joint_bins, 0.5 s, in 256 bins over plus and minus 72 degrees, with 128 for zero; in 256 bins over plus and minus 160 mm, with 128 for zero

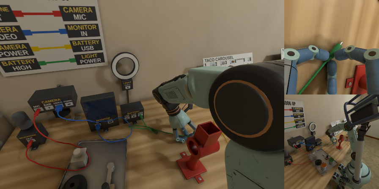R joints 5 9 104 -25 77 -159, 367 -134 7, -39 -40 -83, -91 32 28, 12, tips 0 -14 133, 12 7 133, -12 8 132. Torso joints 25. Base. Camera 106 182 487, 78 -26 -56, -32 -95 0

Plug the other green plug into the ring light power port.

128 128 128 128 128 128 0 128 130 127 126 127 126 132 126 126 128 128 128 128
